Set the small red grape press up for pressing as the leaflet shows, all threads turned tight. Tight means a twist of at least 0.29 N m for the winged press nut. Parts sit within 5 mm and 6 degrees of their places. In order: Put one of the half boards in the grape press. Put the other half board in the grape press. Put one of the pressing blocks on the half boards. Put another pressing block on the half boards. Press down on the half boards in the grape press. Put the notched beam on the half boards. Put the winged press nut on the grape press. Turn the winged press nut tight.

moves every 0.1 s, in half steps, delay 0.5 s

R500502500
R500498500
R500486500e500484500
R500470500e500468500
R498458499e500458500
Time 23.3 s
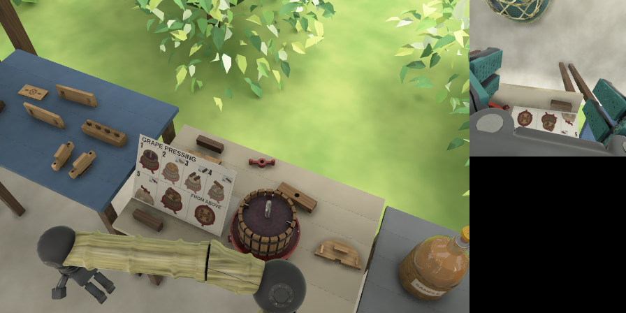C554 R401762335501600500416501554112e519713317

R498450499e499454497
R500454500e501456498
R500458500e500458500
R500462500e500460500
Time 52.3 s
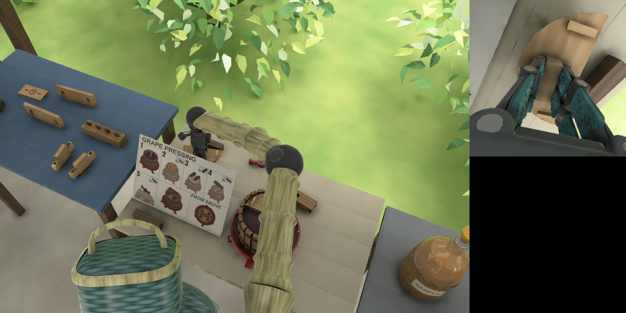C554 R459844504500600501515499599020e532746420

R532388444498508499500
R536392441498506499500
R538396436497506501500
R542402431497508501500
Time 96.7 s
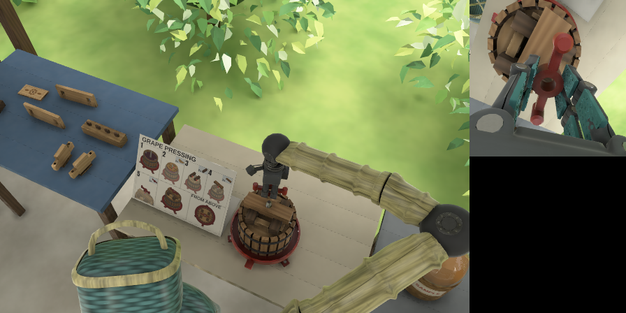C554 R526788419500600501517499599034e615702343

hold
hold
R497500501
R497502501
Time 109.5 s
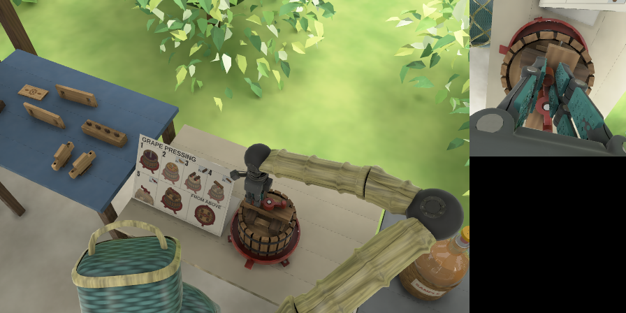C554 R513795419500600500541500591016e607699354

R506502511
hold
hold
R500502500503500499514
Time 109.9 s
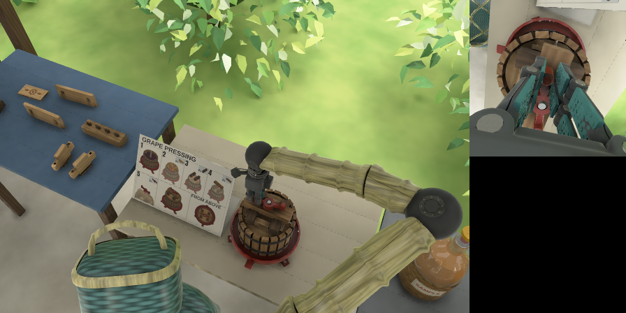C554 R514795421500600500541500591017e607700354

R498496495
R496472494
R496442494501500498540
R493412491500500500540
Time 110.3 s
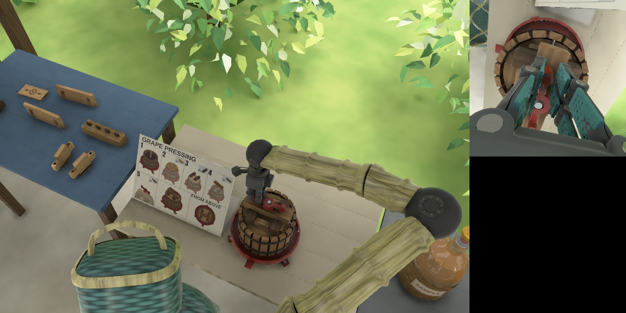C554 R514795422500600499541501591018e607700355

R487394484500500500540
R484394476500500500540
R479402472500500500530
R481422473
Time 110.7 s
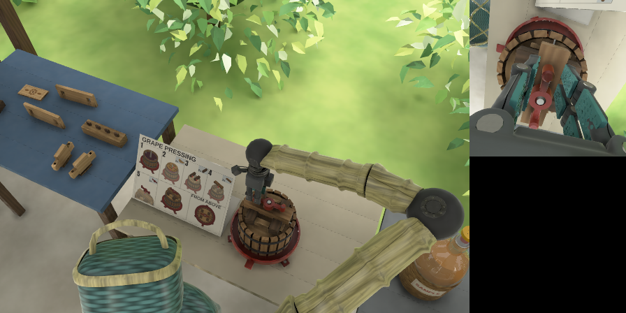C554 R514791421500600500541500591036e607699353

R483444478
R490472487
hold
hold
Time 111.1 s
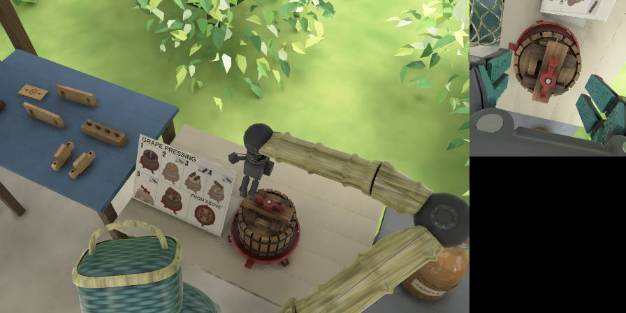C554 R511768417500600501541499591105e606691346

hold
hold
hold
hold
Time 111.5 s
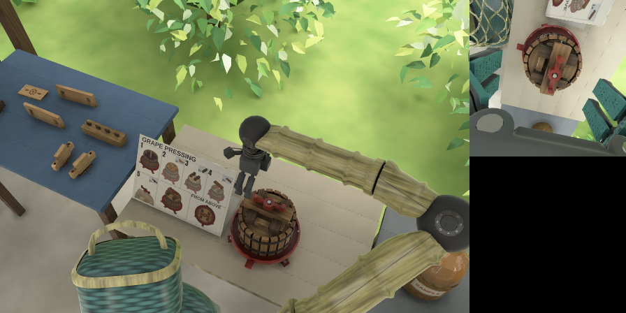C554 R509758414500600501541499591112e604686342

hold
hold
hold
hold
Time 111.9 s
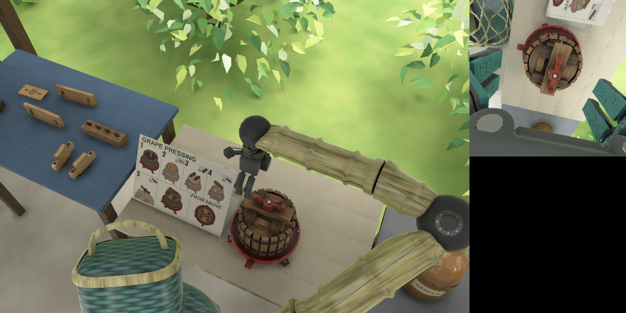C554 R509758414500600501541499591112e604686342

hold
hold
hold
hold
